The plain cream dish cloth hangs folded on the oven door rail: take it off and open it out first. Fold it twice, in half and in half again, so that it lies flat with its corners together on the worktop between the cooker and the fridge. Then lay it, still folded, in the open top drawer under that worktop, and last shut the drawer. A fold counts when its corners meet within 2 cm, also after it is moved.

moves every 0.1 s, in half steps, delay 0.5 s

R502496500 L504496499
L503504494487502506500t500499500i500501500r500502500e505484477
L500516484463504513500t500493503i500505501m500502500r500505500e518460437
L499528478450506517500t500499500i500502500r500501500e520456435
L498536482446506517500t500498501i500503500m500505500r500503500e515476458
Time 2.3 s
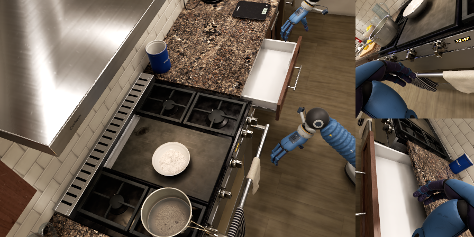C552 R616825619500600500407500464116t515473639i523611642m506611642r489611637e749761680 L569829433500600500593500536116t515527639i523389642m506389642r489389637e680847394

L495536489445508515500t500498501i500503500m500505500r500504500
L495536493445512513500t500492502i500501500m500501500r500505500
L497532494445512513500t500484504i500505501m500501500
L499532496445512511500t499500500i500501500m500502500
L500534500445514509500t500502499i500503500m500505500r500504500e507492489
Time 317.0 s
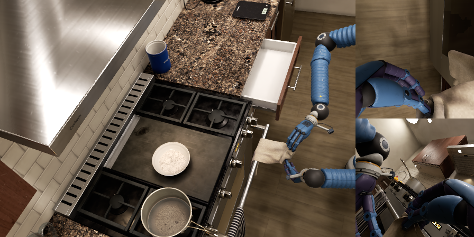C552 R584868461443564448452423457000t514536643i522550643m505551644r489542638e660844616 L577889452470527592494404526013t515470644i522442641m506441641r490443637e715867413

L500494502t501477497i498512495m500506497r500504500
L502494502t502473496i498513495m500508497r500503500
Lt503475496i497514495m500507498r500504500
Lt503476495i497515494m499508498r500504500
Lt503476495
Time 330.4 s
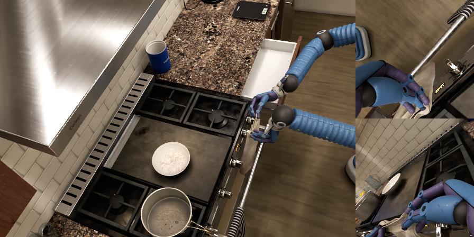C552 R543823483461511409410517540000t514536643i522550643m505551643r489542638e658840617 L535822456429556542448417522000t511460643i523461641m507450646r489457638e677798414

R500502500480504467500
R500500500480504469500e494496492
R500498500480502471500
R502498502489502481500
hold
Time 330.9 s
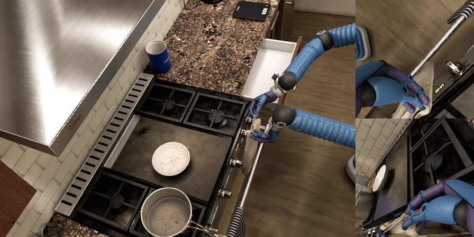C552 R542824484460502408423553535000t514536643i522550643m505550643r489542638e657840615 L534822456429556542448417522000t511460643i523461641m507450646r489457638e677798414

hold
R502496500500500500500
hold
hold
L504496498
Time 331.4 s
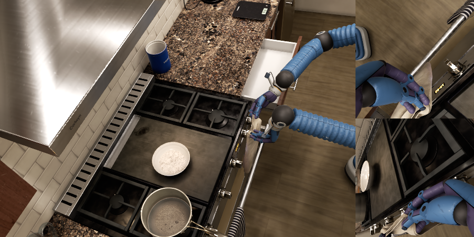C552 R541824484458498409438574527000t514536643i522550643m505550643r489542638e656840614 L534822456429556542448417522000t511460643i523461641m507450646r489457638e677798414

hold
hold
hold
hold
hold
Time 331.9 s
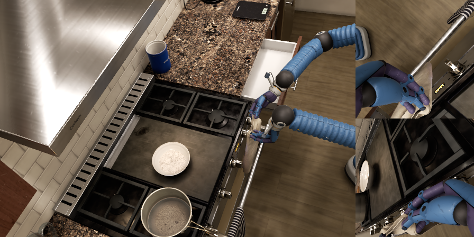C552 R541824484458498409438574527000t514536643i522550643m505550643r489542638e656840614 L534822456429556542448417522000t511460643i523461641m507450646r489457638e677798414

R510516497493500486500 L516512493e501504490
R518538493489500475500 L527528487e511520471
R523542487491500480500 L535534480e516538469
R529534484e517536485 L537530480e519550481
R535530486500500500500e529554476 L543528480e522566491
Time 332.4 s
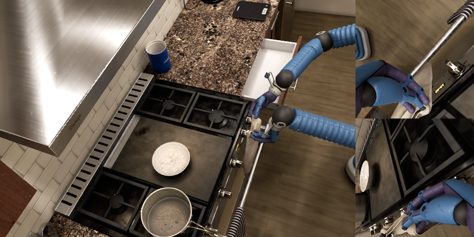C552 R541824484458498409438574527000t514536643i522550643m505550643r489542638e656840614 L534822456429556542448417522000t511460643i523461641m507450646r489457638e677798414

R539524486502500506500e535564472 L545528480e526574497
R539522484504500508500e537562470 L545530478e528574497
R537524484505500510500e531552476 L545530478e530568494
R535524484503500510500e533548476 L545528478500500502500e532564490
R535524484505500510500e539554472 L545530478e533560488
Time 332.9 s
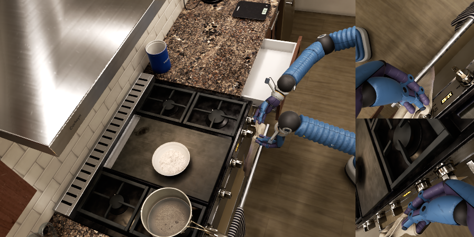C552 R546834481458498409448582523000t514536643i522550643m505550643r489542638e658844612 L541830453429556542448417522000t511460643i523461641m507451646r489457638e681806406

R535522484507502514500 L543530478502500504500e535558488
R535522486507502518500 L541532480502500506500e537556486
R535520486509500524500 L539532480502500508500e539552484
R535520486511500527500 L537532482504500508500
R535520488511500527500 L537532482505500510500
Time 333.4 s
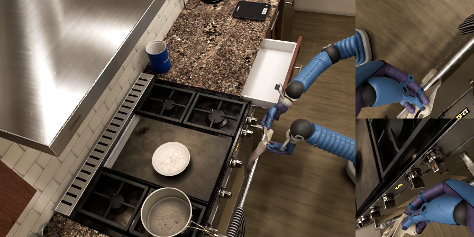C552 R555842476458498409442577525000t514536643i522550643m505550643r489542638e668859606 L553838448428555542449417522000t511460643i523461641m507451646r489457638e689826403

R535520488511500527500 L537534480505500510500
R535520486511500527500 L535532482505500510500
R531518486511500527500 L533528482502500508500
R520510493507500518500 L523518487
R510500497 L512506493502500502500
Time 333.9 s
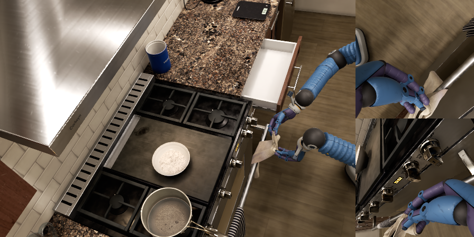C552 R563847473458498409430564531000t514536643i522550643m505550643r489542638e677869603 L561846445425550544453414520000t511460643i523461641m507451646r489457638e700841398

hold
hold
hold
hold
hold
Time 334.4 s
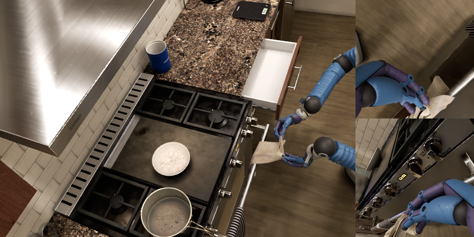C552 R571853469459498409418544536000t514536643i522550643m505550643r489542638e686876601 L569854441422544545460410518000t511460643i523461641m507451646r490457638e711852393

hold
hold
hold
hold
hold
